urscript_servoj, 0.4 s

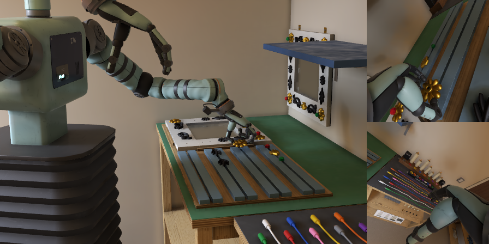R joints 30 123 -16 117 124 -64 46, 398 -394 394, 0 0 -100, 100 0 0, 81, tips 13 -10 103, 18 89 104, 3 90 105. L joints 21 49 -22 96 58 -70 42, 506 330 43, 0 0 -100, -100 10 0, 28, tips 13 -12 91, 13 -67 92, 5 -37 54. Torso joints 342. Base. Camera 638 -1148 495, -21 95 -24, 98 21 -3
servoj([0.5258, 2.1385, -0.2784, 2.0382, 2.1712, -1.1172, 0.8033]) # right
rq_move(0) # right
set_thumb([0.013, -0.010, 0.103]) # right
set_index([0.018, 0.089, 0.104]) # right
set_middle([0.003, 0.090, 0.105]) # right
servoj([0.3681, 0.8590, -0.3924, 1.6734, 1.0106, -1.2160, 0.7368]) # left
rq_move(167) # left
set_thumb([0.013, -0.012, 0.091]) # left
set_index([0.013, -0.067, 0.092]) # left
set_middle([0.005, -0.037, 0.054]) # left
set_torso([0.342])
set_base([0.000, 0.000, 0.0000])

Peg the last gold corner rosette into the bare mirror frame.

servoj([0.5253, 2.1378, -0.2811, 2.0398, 2.1678, -1.1141, 0.8034]) # right
servoj([0.0660, 1.0147, -0.2460, 2.0292, 1.0080, -1.2472, 0.8822]) # left
rq_move(214) # left
set_thumb([0.013, -0.019, 0.090]) # left
set_index([0.014, -0.058, 0.090]) # left
set_middle([0.005, -0.038, 0.053]) # left
set_torso([0.343])
set_base([0.000, 0.000, -0.0003])
